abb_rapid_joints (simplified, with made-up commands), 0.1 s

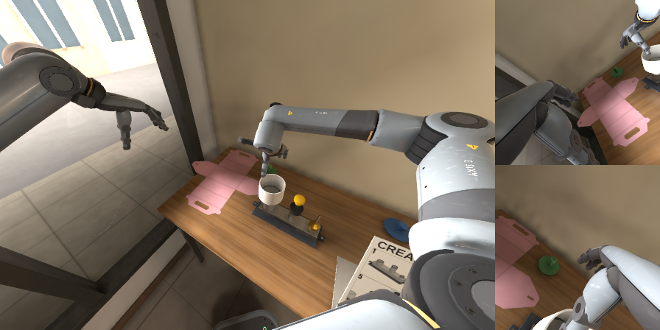R joints 77 69 -76 103 -124 84 -83, 580 -222 1052, 2 0 -100, 74 -67 1, 96, tips 17 -19 118, 30 112 120, 6 113 121, -19 113 118. L joints 62 69 -36 107 91 -74 6, 602 177 1235, 0 0 -100, -71 70 -1, 96, tips 17 13 122, 29 -106 123, 6 -107 125, -18 -107 121. Torso joints 745. Base. Camera 130 -19 1504, 71 -17 -69, -23 -97 0
T_ROB_R: MoveAbsJ [76.8,68.9,-76.1,102.9,-124.0,84.5,-83.1], v10, fine, tool0;
T_ROB_R: g_MoveTo 96.0;
T_ROB_R: Set_thumb [17.2,-19.3,118.5];
T_ROB_R: Set_index [29.7,112.2,119.9];
T_ROB_R: Set_middle [5.6,113.2,121.3];
T_ROB_R: Set_ring [-18.6,112.8,118.1];
T_ROB_L: MoveAbsJ [62.1,69.5,-36.0,107.5,90.6,-74.2,6.0], v10, fine, tool0;
T_ROB_L: g_MoveTo 96.0;
T_ROB_L: Set_thumb [16.9,12.7,122.0];
T_ROB_L: Set_index [29.1,-106.0,123.5];
T_ROB_L: Set_middle [5.6,-106.9,124.6];
T_ROB_L: Set_ring [-18.0,-107.0,121.0];
Set_torso [744.9];
Set_base [0.0,0.0,0.0];

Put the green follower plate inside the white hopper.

T_ROB_R: MoveAbsJ [76.2,65.4,-76.2,91.5,-124.3,77.8,-92.0], v500, fine, tool0;
T_ROB_R: Set_thumb [17.3,-19.3,118.4];
T_ROB_R: Set_index [30.1,112.5,120.4];
T_ROB_R: Set_middle [5.6,112.7,121.6];
T_ROB_R: Set_ring [-18.3,113.0,118.1];
